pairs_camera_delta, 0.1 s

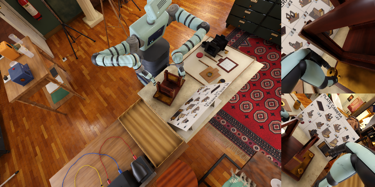R 65 -94 903, 20 40 89, 75 52 -40, 81, tips 13 -10 103, 18 89 104, 3 90 105. L 342 -136 1068, 20 40 90, -43 -78 45, 9, tips 13 -26 104, 13 -57 105, 6 -38 53. Base. Camera 1037, -20 -40 -89

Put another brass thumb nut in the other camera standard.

R: position x=+0 y=+0 z=+0 | L: position x=+0 y=+1 z=+2 rotation rx=-0.1 ry=+0.0 rz=+0.0 grip=-9 thumb thumb_x=+1 thumb_y=-13 thumb_z=-4 index index_x=+2 index_y=+14 index_z=-4 middle middle_x=+0 middle_y=+0 middle_z=+0 | base forward=+0 left=+0 turn_left=+0.0
